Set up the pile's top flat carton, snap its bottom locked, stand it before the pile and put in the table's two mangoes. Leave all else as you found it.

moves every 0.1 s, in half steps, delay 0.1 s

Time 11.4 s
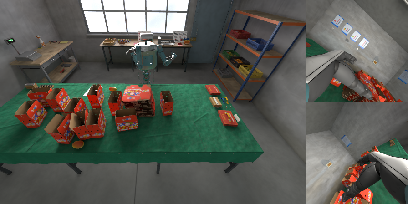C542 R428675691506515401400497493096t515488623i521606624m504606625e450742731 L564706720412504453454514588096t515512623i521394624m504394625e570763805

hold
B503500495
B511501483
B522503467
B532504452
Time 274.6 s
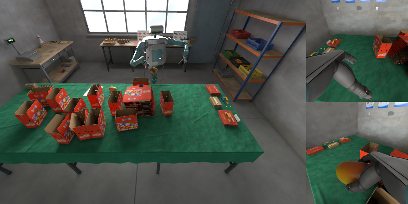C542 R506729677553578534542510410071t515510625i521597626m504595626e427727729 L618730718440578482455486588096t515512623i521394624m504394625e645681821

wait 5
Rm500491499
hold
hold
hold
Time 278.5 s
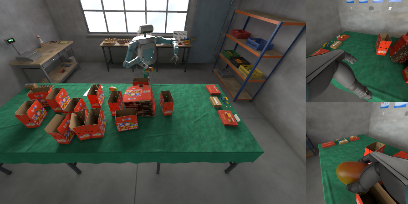C542 R489729682544578545562510422071t514510625i521597626m503595626e402727716 L588730749446578468436487575096t515512623i521394624m504394625e595681852

B467446548
B468449546
B470453542
B474458537
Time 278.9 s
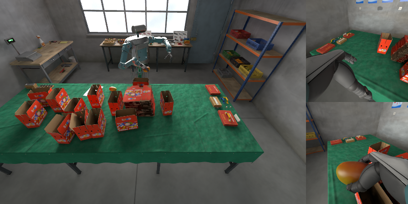C542 R478729684537578551573510432071t514510625i521597626m503595626e387727703 L566730764452578461425487565096t515512623i521394624m504394625e557681868

Rt502516499m502491500 B478465532
B482473525
B487481518
B493489510
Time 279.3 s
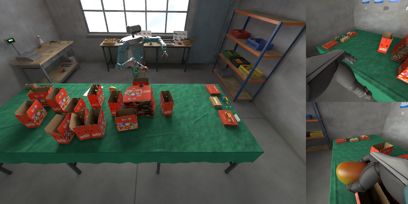C542 R471729683532578554579510439071t515510625i521597626m504595626e378727694 L551730771456578457420487558096t515512623i521394624m504394625e531681875

hold
hold
hold
hold
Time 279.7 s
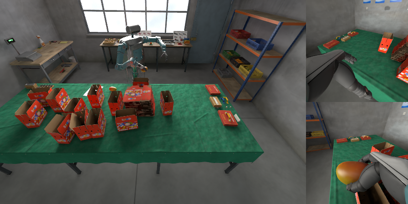C542 R471730683531578555579510440071t515510625i521597626m504595626e376727692 L550730772456578456419486557096t515512623i521394624m504394625e526681876

hold
hold
hold
hold
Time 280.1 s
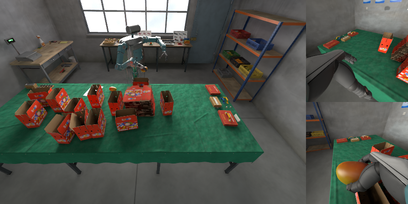C542 R470729683531578555580510440071t515510625i521597626m504595626e376727692 L550730772456578456419486557096t515512623i521394624m504394625e526681876

hold
hold
hold
R504504490506516506500
